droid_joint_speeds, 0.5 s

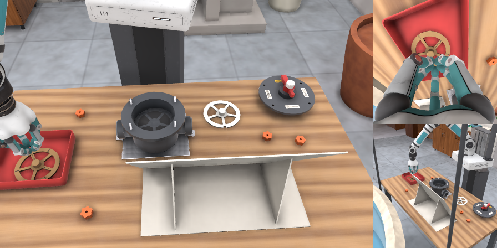R joints 16 41 101 0 37 -140, 581 -145 82, 0 0 -100, -56 83 0, 8, tips 0 -13 145, 11 -4 146, 7 9 145, -6 9 145, -10 -4 146. Torso joints 726. Camera 969 345 724, -64 -11 -76, -17 99 1

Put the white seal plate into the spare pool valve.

[-0.24, -0.32, 0.42, 0.00, -0.10, 0.24, 0.75, 0.000, -0.026, 0.001, 0.024, -0.009, 0.001, 0.017, 0.021, 0.001, -0.017, 0.021, 0.001, -0.025, -0.007, 0.001, 0.000]
